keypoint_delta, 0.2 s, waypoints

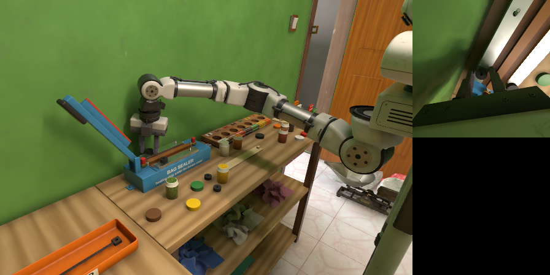R -180 410 768, -9 99 10, 100 9 -4, 34. Base. Camera 495, 2 42 91, 100 -4 0

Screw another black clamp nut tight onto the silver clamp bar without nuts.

R500500499513500501487498502
